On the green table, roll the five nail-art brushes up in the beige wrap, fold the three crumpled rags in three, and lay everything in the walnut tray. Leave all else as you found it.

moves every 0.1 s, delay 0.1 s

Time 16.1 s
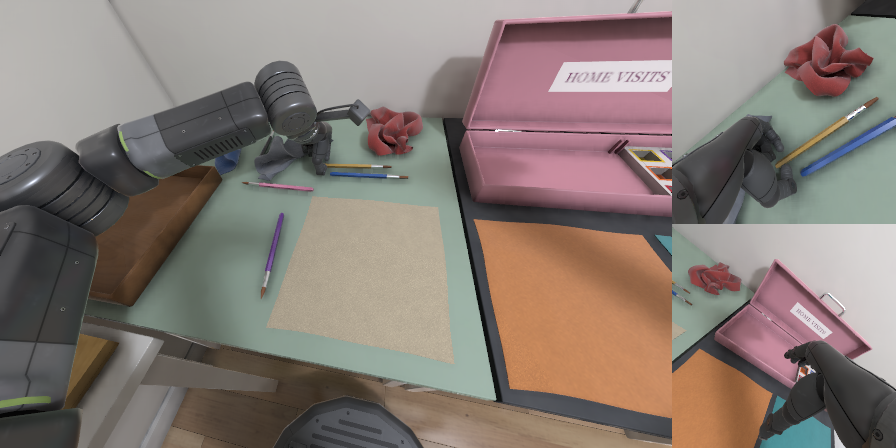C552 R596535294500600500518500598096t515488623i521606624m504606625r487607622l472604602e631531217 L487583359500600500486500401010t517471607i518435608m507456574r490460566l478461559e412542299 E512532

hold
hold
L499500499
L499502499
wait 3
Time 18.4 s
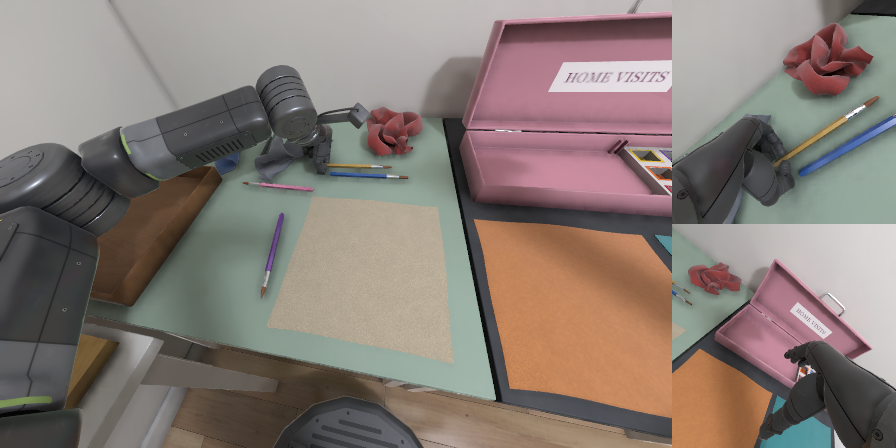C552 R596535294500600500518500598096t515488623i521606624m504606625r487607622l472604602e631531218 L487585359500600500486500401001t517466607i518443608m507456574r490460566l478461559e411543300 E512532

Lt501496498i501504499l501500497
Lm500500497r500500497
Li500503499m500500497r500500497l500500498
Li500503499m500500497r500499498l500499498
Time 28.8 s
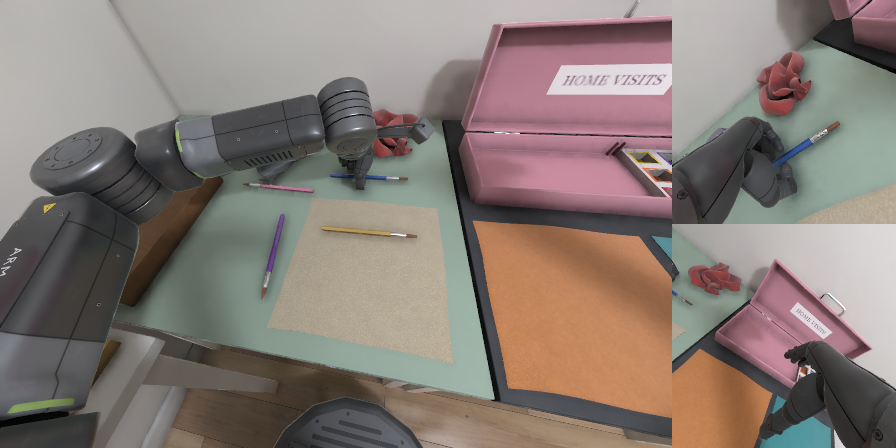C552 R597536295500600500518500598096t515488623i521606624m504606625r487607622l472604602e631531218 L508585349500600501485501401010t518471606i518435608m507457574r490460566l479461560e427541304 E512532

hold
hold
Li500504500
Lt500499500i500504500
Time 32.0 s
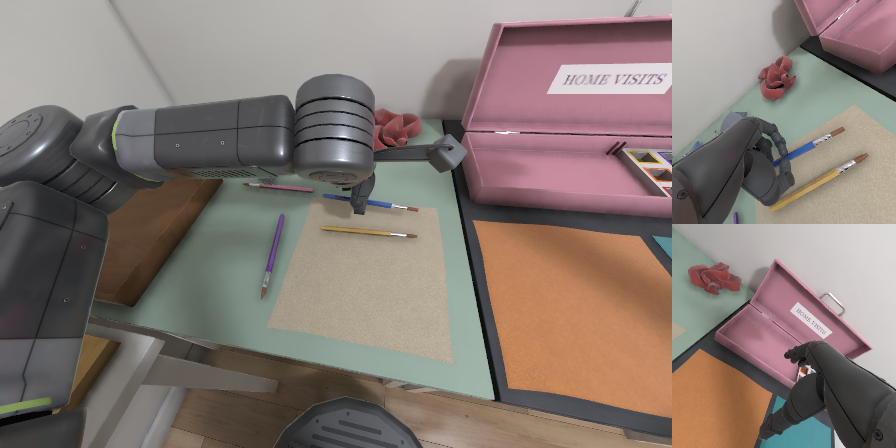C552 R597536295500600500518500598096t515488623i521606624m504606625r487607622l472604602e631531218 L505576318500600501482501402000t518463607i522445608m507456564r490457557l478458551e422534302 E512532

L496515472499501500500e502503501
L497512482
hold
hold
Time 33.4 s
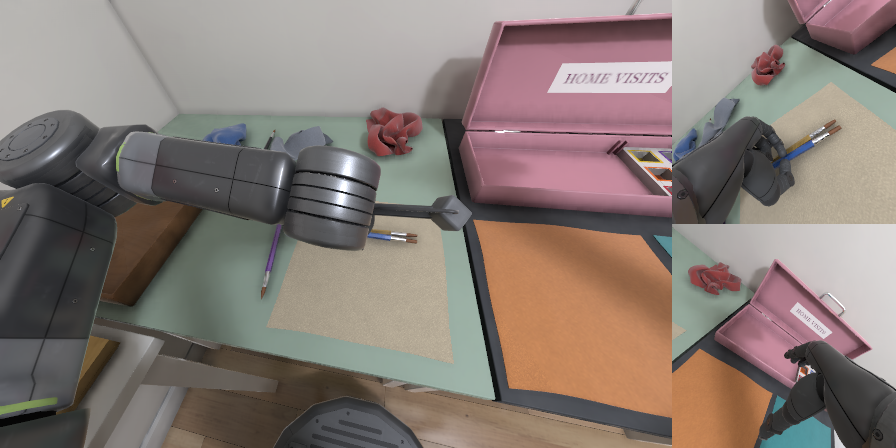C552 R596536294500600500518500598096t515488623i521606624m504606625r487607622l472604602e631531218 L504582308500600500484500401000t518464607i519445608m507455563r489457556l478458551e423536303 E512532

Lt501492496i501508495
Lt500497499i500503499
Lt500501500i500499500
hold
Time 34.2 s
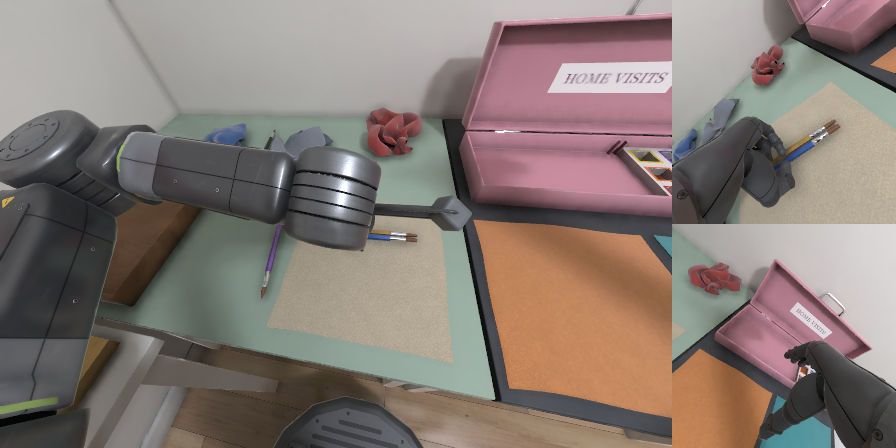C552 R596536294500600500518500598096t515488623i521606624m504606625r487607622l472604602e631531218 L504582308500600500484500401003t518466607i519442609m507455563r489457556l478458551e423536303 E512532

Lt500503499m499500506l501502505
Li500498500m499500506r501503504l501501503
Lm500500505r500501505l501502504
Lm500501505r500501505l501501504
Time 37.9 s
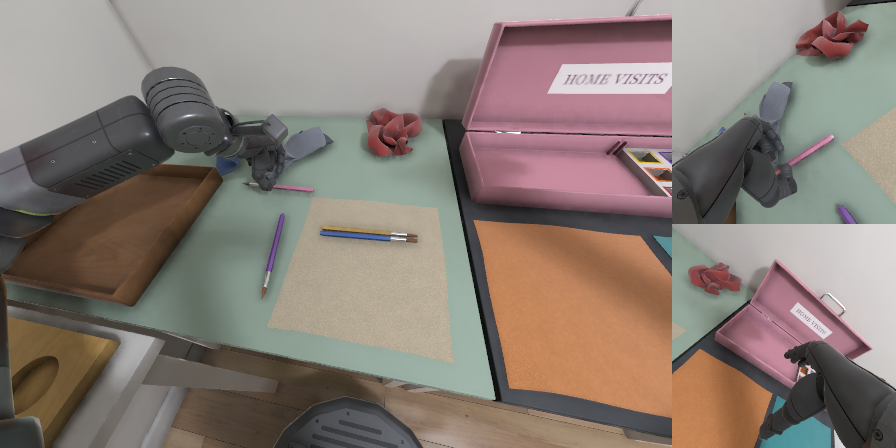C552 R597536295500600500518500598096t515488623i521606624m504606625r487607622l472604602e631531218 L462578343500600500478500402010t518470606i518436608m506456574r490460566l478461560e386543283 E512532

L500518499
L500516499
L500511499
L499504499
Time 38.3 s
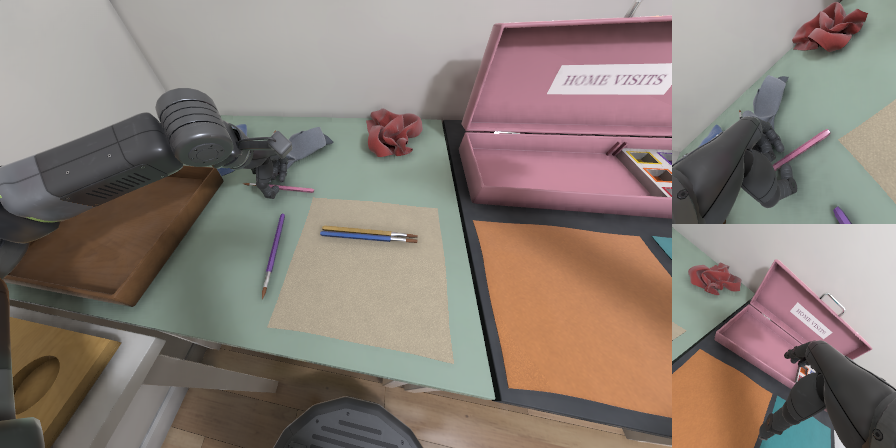C552 R597536295500600500518500598096t515488623i521606624m504606625r487607622l472604602e631531218 L462585343500600500478500402010t518470606i518436608m506456574r490460566l478461560e386545283 E512532

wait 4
L499500499
Li499499501
hold
hold
Lt500495500i500504500
hold
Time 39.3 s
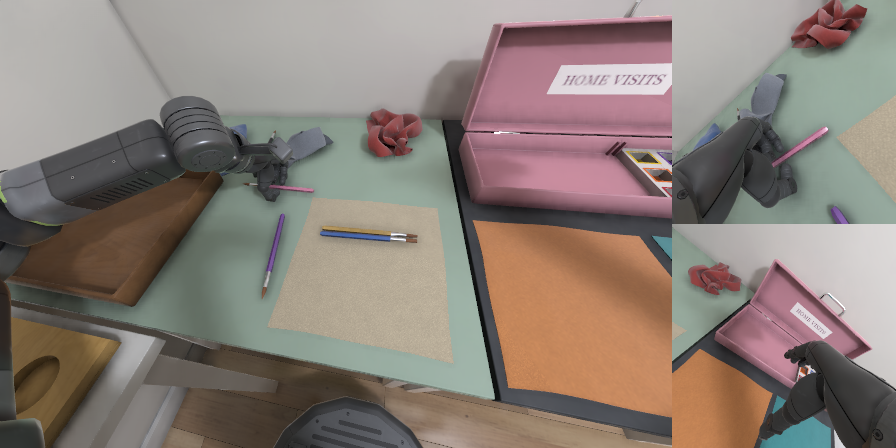C552 R597536295500600500518500598096t515488623i521606624m504606625r487607622l472604602e631531218 L462585343500600501478501402009t518470606i518436607m506456574r490460566l478461560e385545283 E512532

Li501505500
Li501504500
Lt500499500i501504500
Lt500499500i500504501
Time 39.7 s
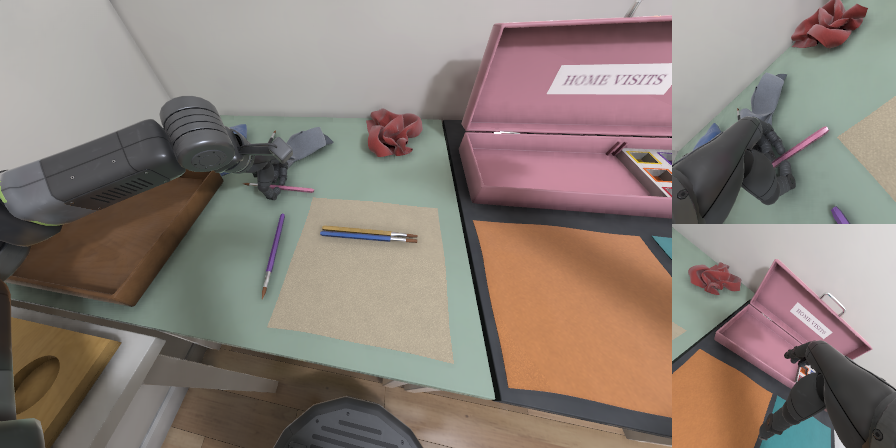C552 R597536295500600500518500598096t515488623i521606624m504606625r487607622l472604602e631531218 L462585343500600501478500402002t518465606i519441607m506456574r490460566l478461560e385545283 E512532

Lt500498500i500504501
Lt500501500i499500500
Lt500498498i500502498m500500499r500500499l501500499
Lm500500498r500499498l501500498
Lt501496498i501504499m500500497
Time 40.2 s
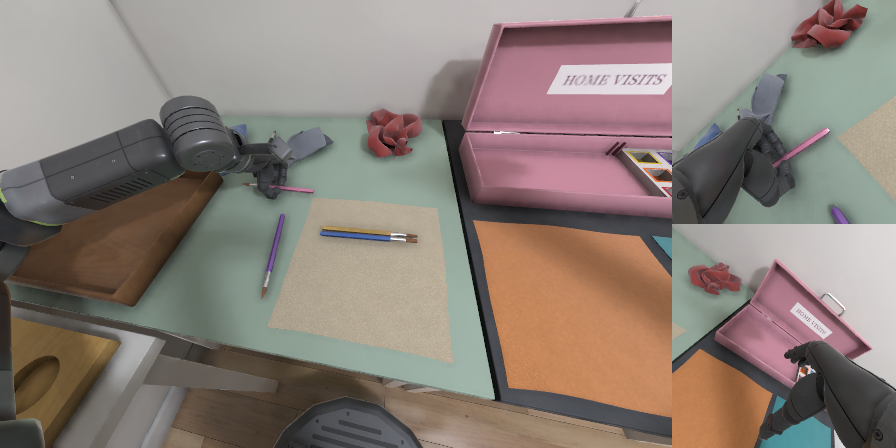C552 R597536295500600500518500598096t515488623i521606624m504606625r487607622l472604602e631531218 L462585343500600500478500402000t518465606i519443607m506456573r490460565l479461559e385545283 E512532

Lr500499498l500499498
Lt500497499
Lm500500499
hold
hold
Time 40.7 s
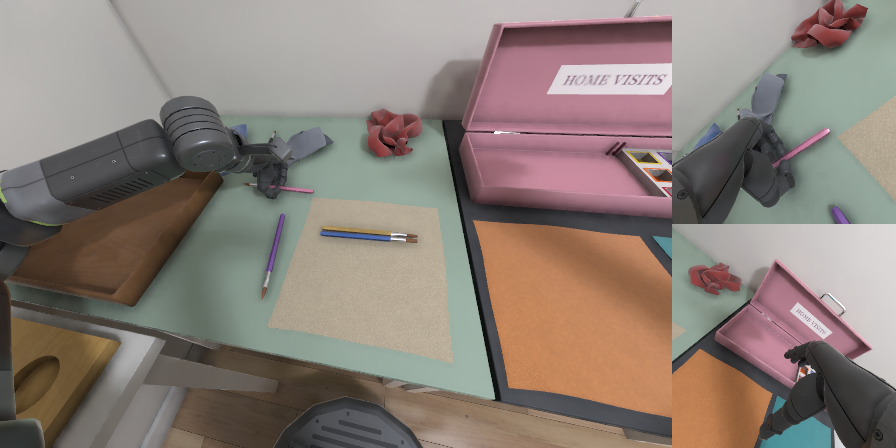C552 R597536295500600500518500598096t515488623i521606624m504606625r487607622l472604602e631531218 L462585343500600500478500402000t518465606i519444607m506456570r490459563l478460557e385545283 E512532

L499496499
L499492499
L500489500
L500488500t500496499i500504498r500500499
L500488499t501495499m500500499l500500499
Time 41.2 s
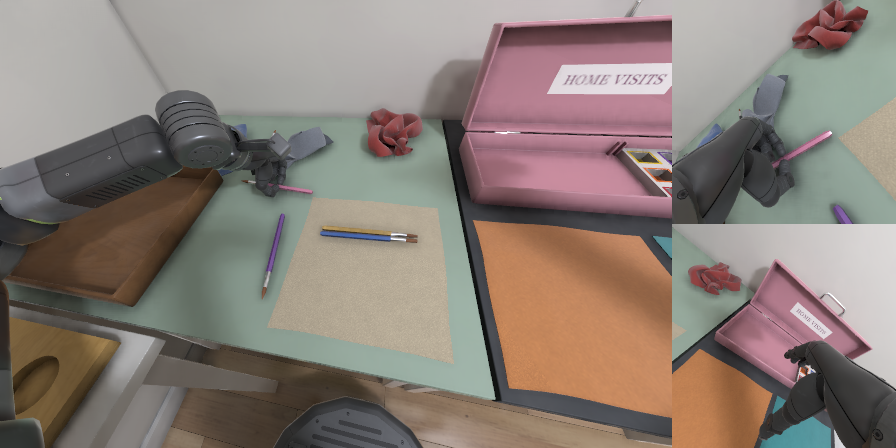C552 R597536295500600500518500598096t515488623i521606624m504606625r487607622l472604602e631531218 L461583343500600500478500402000t517464606i519444607m506456570r490459563l478460557e386544283 E512532

L501487498t501495498i501505497
L509484491t501494498i501506497m500500499r500500499
L519481484500499500500t501493497m500500499r500500498l501500499
L527483477i501507496m500500498
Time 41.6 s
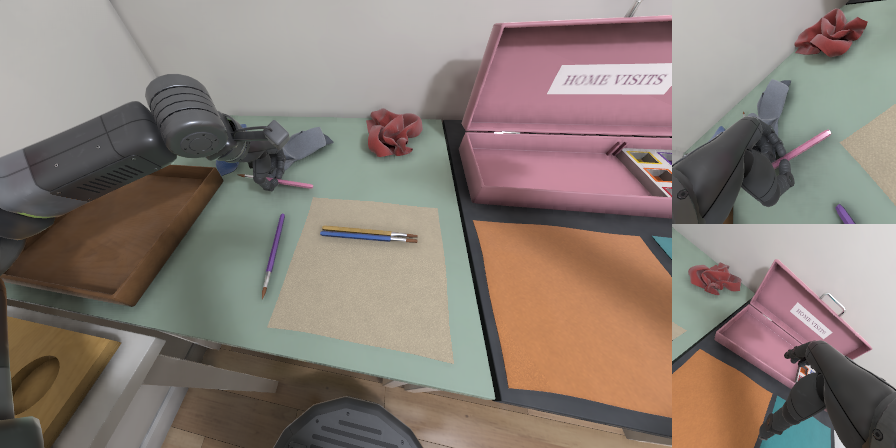C552 R597536295500600500518500598096t515488623i521606624m504606625r487607622l472604602e631531218 L463579342500600500478500402000t518464606i519444608m506456569r490459562l478460556e386543284 E512532

L530488475500499500500t501492496i502508495l501500499e516489513
L530492474
L531494473499499500500t501491495i502510494m500500499r500499499l500500499
L531496472499499500500
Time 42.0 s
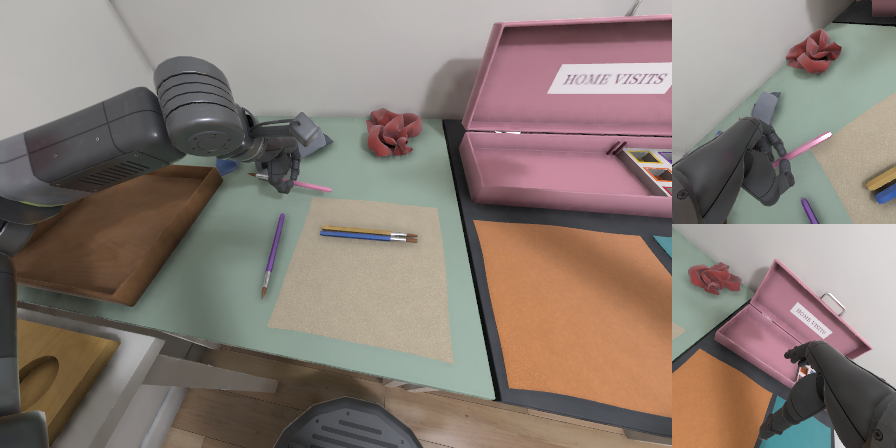C552 R597536295500600500518500598096t515488623i521606624m504606625r487607622l472604602e631531218 L475573332500600501480500402000t518463606i520444608m506456568r490459560l479460555e395538290 E512532

L531498472t501490495m500500499r500499498l500499499
L531499473500499500500t501489494i502511493m500499499l500499499
L531501473e531491515
L531502474500498499500t501488493i502512492m500500498l500500499
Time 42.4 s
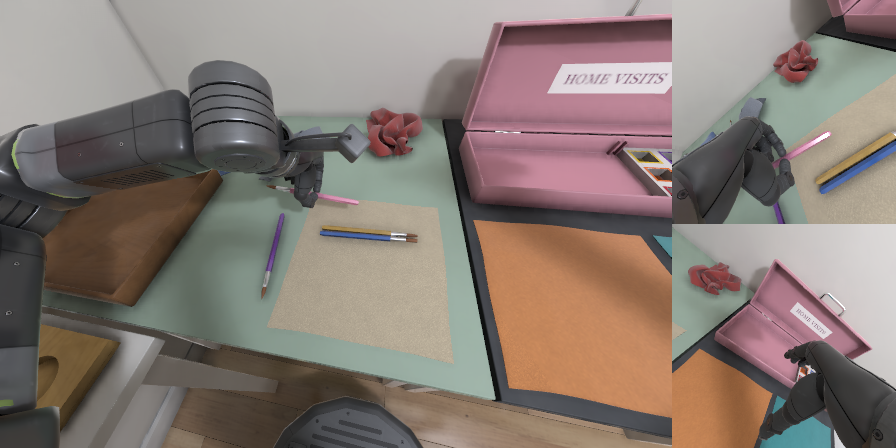C552 R597536295500600500518500598096t515488623i521606624m504606625r487607622l472604602e631531218 L486573323500600500481500402000t518463606i519444608m506456566r490458559l478459554e403536295 E512532

L531503473
L530505474t502487493i501513492r500499499l500500499
L529507474500499500500t502486492i503514491m500499499r500499498
L527513476
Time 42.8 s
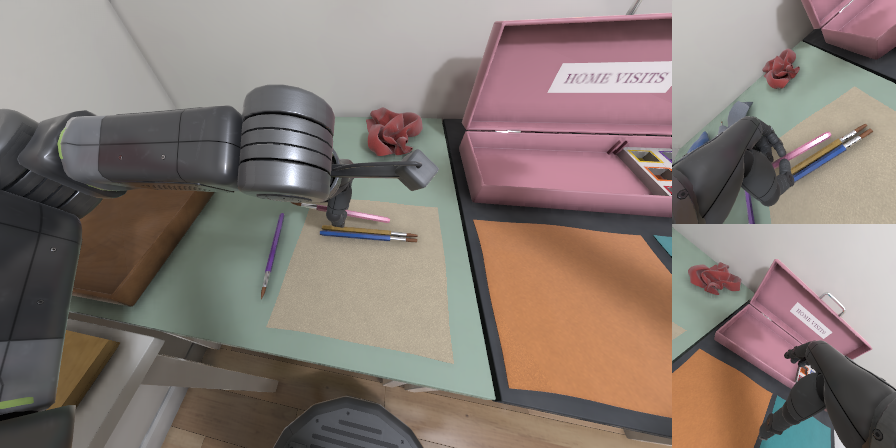C552 R597536294500600500518500598096t515488623i521606624m504606625r487607622l472604602e631531218 L498574312500600500483500401000t518463606i519445608m506456565r490458558l478459553e416533300 E512532

L523517479500499500500t501485491i503514490m500499499l500499499e533503508
L514514487
hold
hold
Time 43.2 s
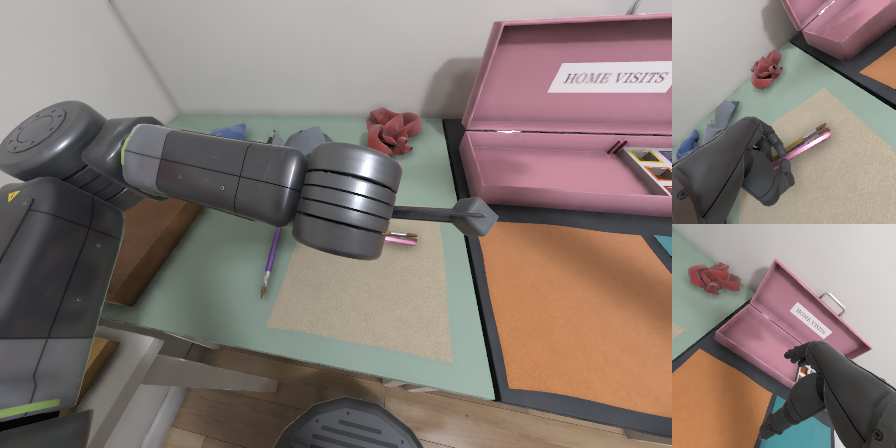C552 R596536294500600500518500598096t515488623i521606624m504606625r487607622l472604602e630531218 L508580305500600500484500401000t518463606i519445608m506455564r490457557l478458552e428534303 E512532

hold
hold
hold
L499503499
L499506500
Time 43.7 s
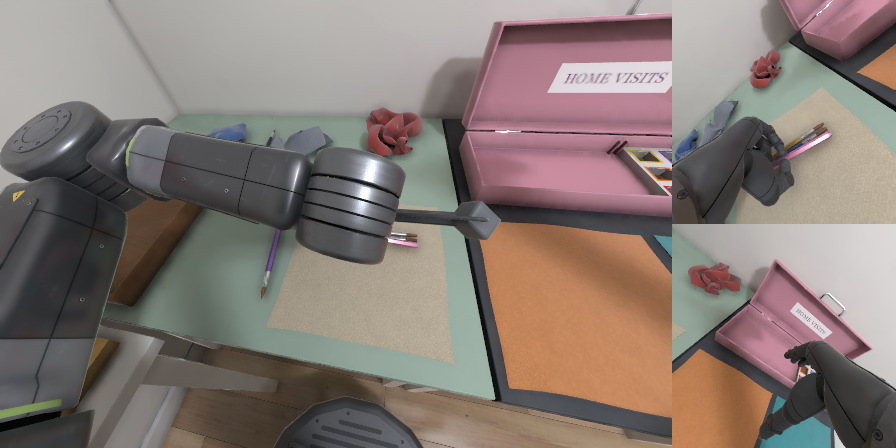C552 R596536294500600500518500598096t515488623i521606624m504606625r487607622l472604602e631531218 L508580305500600500484500401000t518463606i519445608m506455564r490457557l478458551e428534303 E512532

L499505500
hold
L499500499
hold
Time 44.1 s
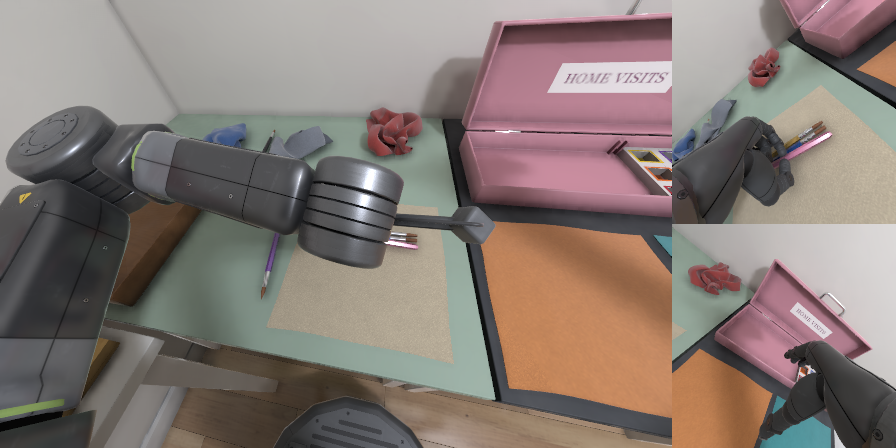C552 R596536294500600500518500598096t515488623i521606624m504606625r487607622l472604602e631531218 L508582305500600500484500401000t518463606i519445608m506455564r490457557l478458551e428535304 E512532

hold
Lt501492496i501508495
Lt501500500i500501500
Lt500501500i500499500
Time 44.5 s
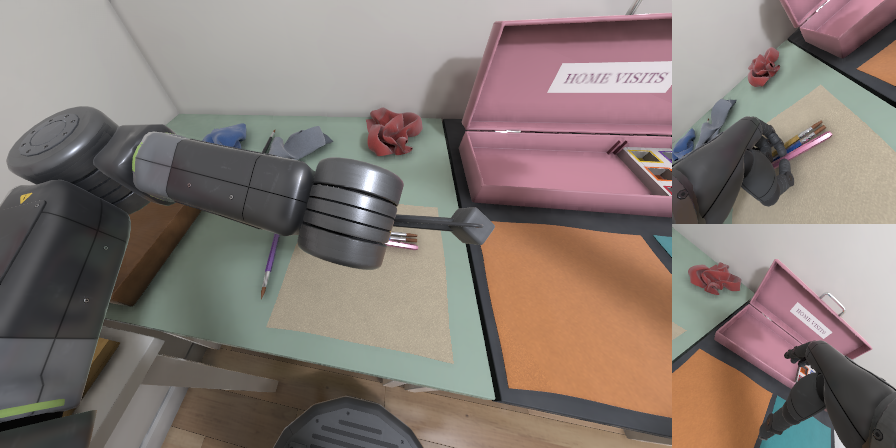C552 R596536294500600500518500598096t515488623i521606624m504606625r487607622l472604602e631531218 L508582305500600500484500401000t518463606i519445608m506455563r490457557l478458551e428536304 E512532

Lt500502500i500498500
Lt500502500i500497500
Lt500503500i500497500
Lt500506501i499493500m500501504r500501502l501502502
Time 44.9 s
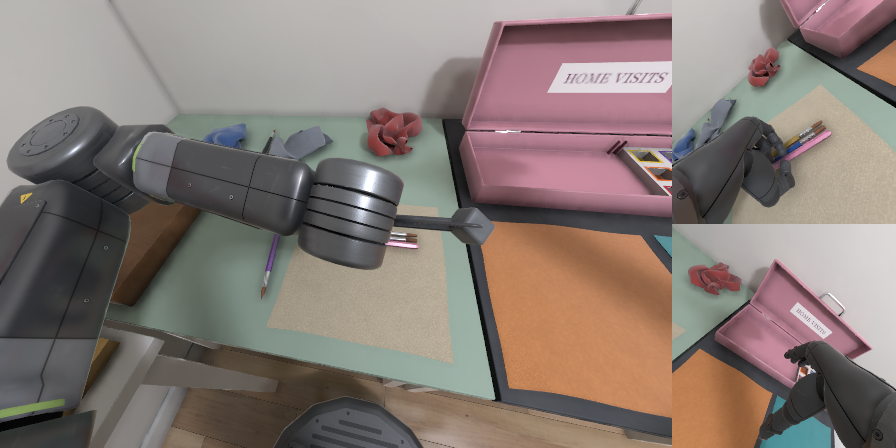C552 R596536294500600500518500598096t515488623i521606624m504606625r487607622l472604602e631531218 L508582305500600500484500401002t518465607i519443608m506455563r490457557l478458551e428536304 E512532

Lm500502507r500503504l500501503
Lt500503500m500502508r500502506l501502505
Lt500501499m500500506r500500504
Lm500500504r500500503l500500503
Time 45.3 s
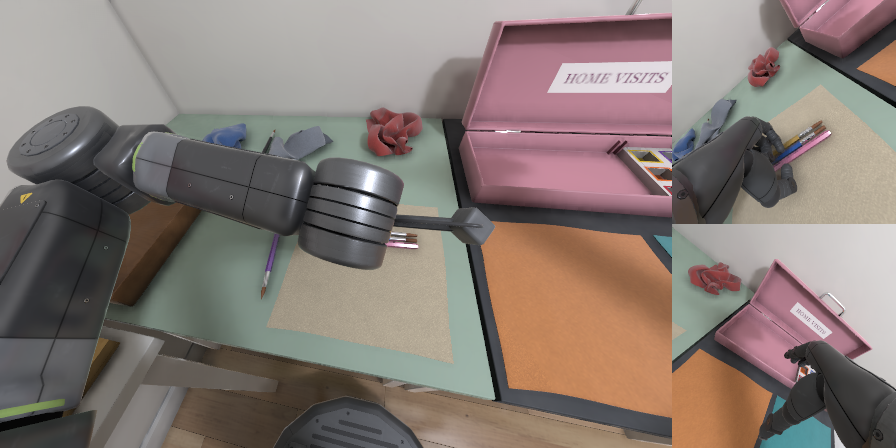C552 R596536294500600500518500598096t515488623i521606624m504606625r487607622l472604602e631531218 L508582305500600500484500401009t518471607i518436608m506457570r490460560l478460555e428535304 E512532

Lr500500502l500500502
Lr500501503
Lr500500502l500500501
Lr500500502l500500501
L499497499
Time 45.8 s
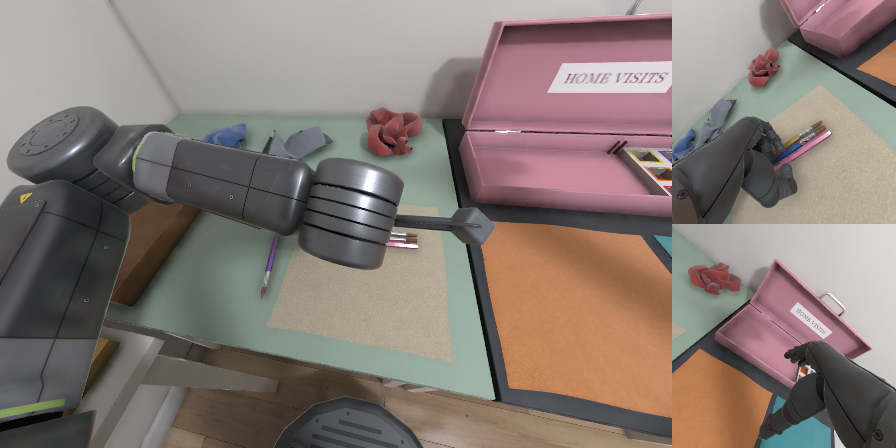C552 R596536294500600500518500598096t515488623i521606624m504606625r487607622l472604602e631531218 L508582305500600500484500401009t518471606i518436608m506457574r490460565l478460558e428535304 E512532

L497491499l501501501
L495484499500501500500
L492481499500505500500
L489481500500510500500
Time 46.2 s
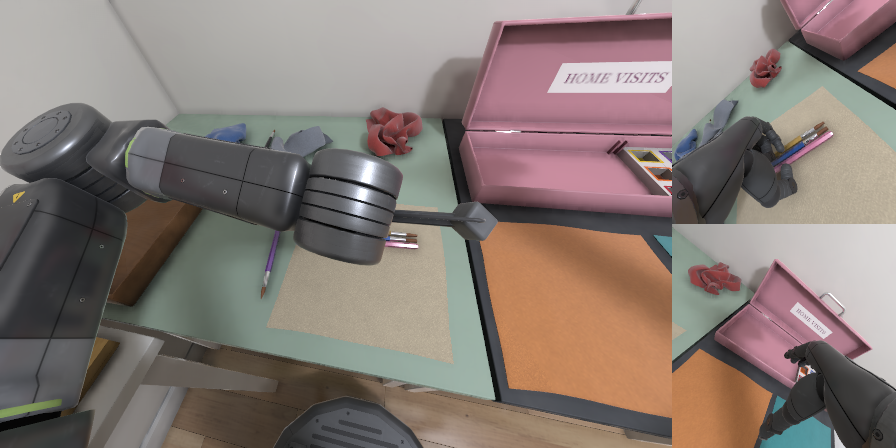C552 R596536294500600500518500598096t515488623i521606624m504606625r487607622l472604602e631531218 L507580305500600500484500401009t518471606i518436608m506457574r490460566l479461559e427534303 E512532

L485483500500515500500
L483485500500518500500
L482488499500519500500e464501488
L481489499500519500500
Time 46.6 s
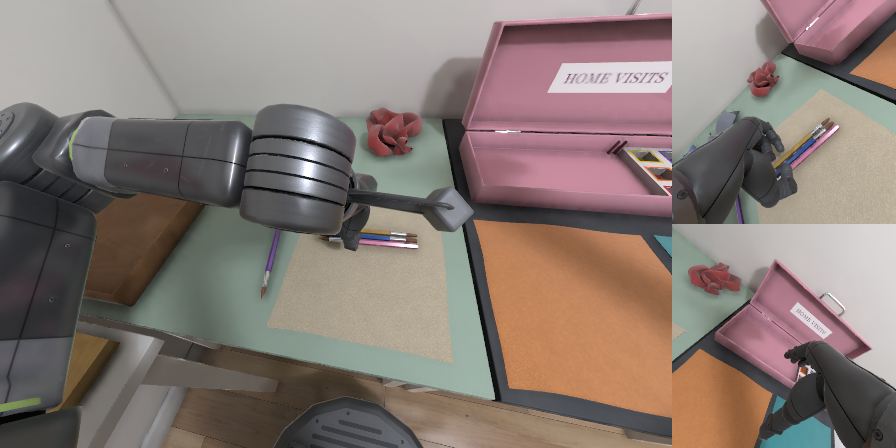C552 R596536294500600500518500598096t515488623i521606624m504606625r487607622l472604602e631531218 L502573305500600500466500406010t518471606i518436608m506457574r490460566l479461559e417533300 E512532

L480490499500520500500
L479492499500520500500
L479494500500519499500
L479494500500519499500
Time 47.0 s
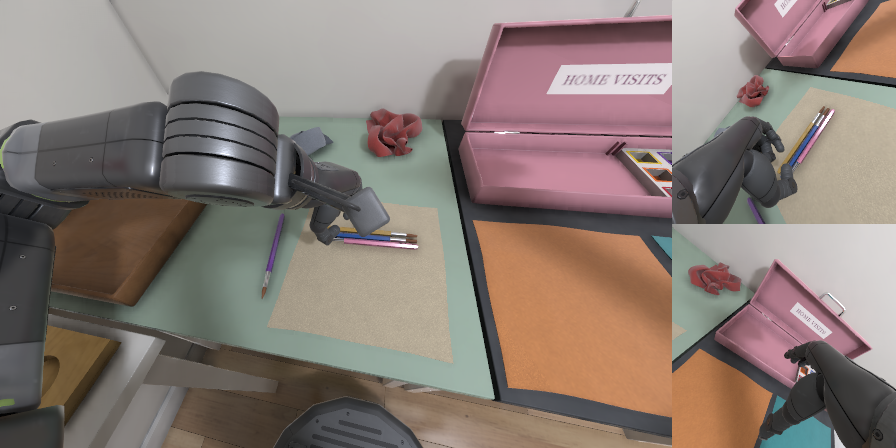C552 R597536295500600500518500598096t515488623i521606624m504606625r487607622l472604602e631531218 L494570305500600500440500420010t518471606i518436608m506457574r490460566l479461559e400536293 E512532

L478496499500519500500
L478496499500520500500
L478498499500520500500
L479499500500519500500
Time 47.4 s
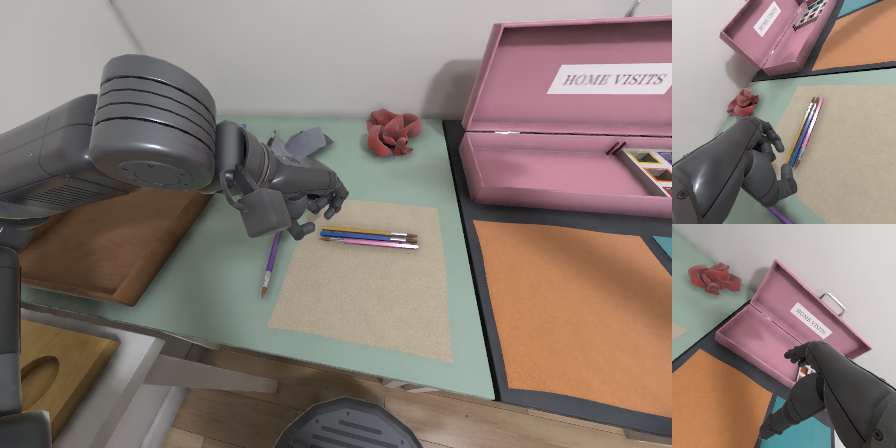C552 R597536295500600500518500598096t515488623i521606624m504606625r487607622l472604602e631531218 L487568305500600500424500436010t518471606i518436608m506457574r490460566l479461559e391540288 E512532

L479500500500519500500
L479500500500519500500
L478502499500520500500
L479504499500520500500
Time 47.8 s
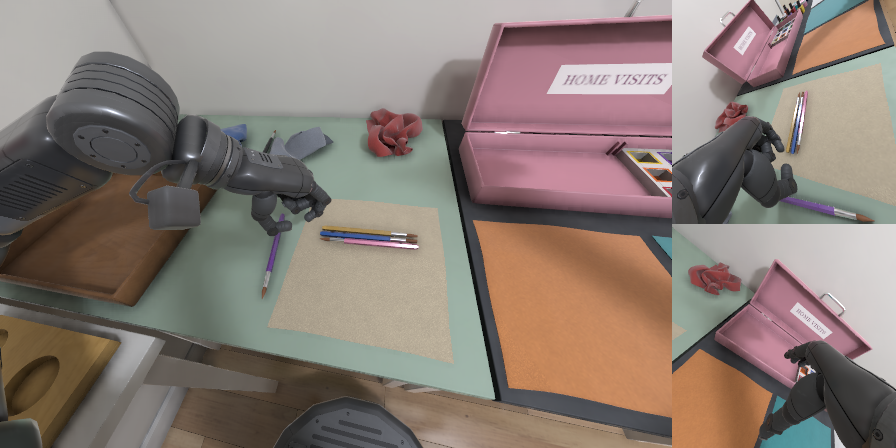C552 R597536295500600500518500598096t515488623i521606624m504606625r487607622l472604602e631531218 L478569305500600500408500460010t518471606i518436608m506457574r490460566l479461559e382545279 E512532

L480506499500520500500
L481507500500519500500e491505490
L482510500500519500500
L484513500500518500500
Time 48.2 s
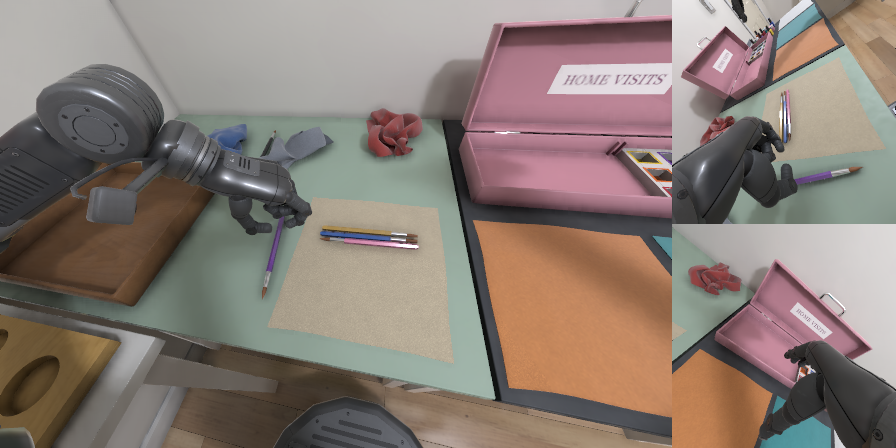C552 R597536295500600500518500598096t515488623i521606624m504606625r487607622l472604602e631531218 L470571305501600500401501486010t518471606i518436608m506457574r490460566l479461559e378547274 E512532

L488515499500515501500
L492516499500510501500
L496511499
L498504499500502500500
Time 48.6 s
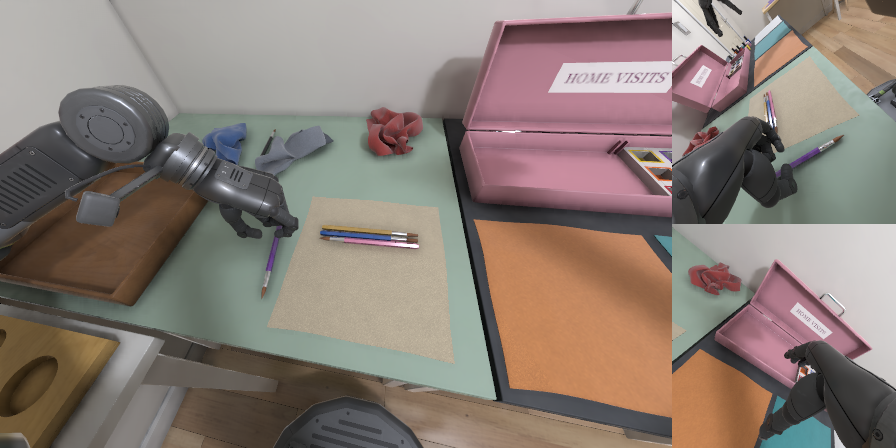C552 R597535294500600500518500598096t515488623i521606624m504606625r487607622l472604602e631531218 L466577305500600499400500504010t518471606i518436608m506457574r490460566l479461559e377550273 E512532

hold
L500499499
hold
hold
L501507499
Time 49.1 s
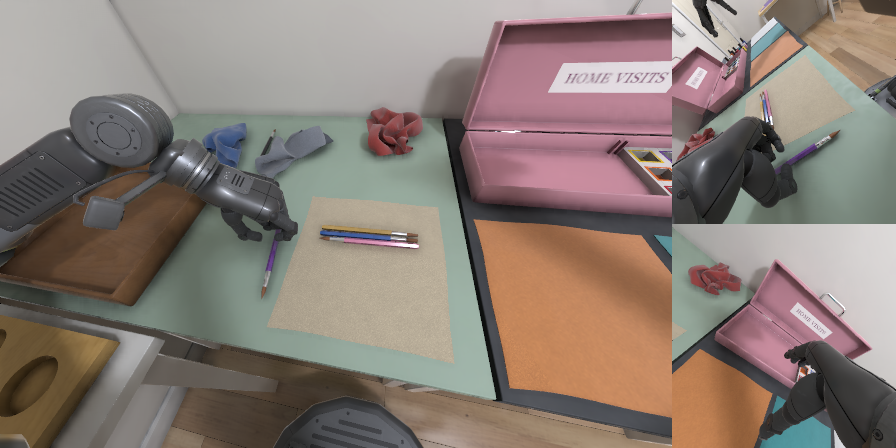C552 R597535294500600500518500598096t515488623i521606624m504606625r487607622l472604602e631531218 L466578305500600499400500505010t518471606i518436608m506457574r490460566l479461559e377550273 E512532

L501514499
L501513499
hold
hold
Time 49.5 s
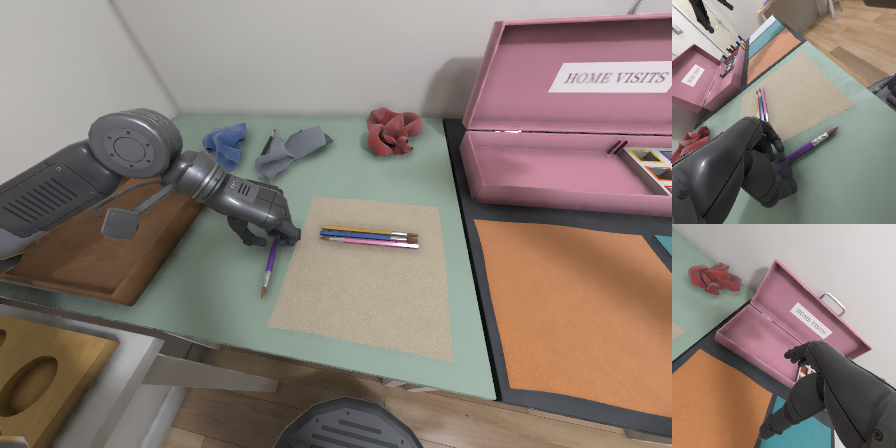C552 R597535294500600500518500598096t515488623i521606624m504606625r487607622l472604602e631531218 L466582304500600499400500505010t518471606i518436608m506457574r490460566l479461559e377551273 E512532

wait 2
L499502499
L499505499
L500507499
L500507499
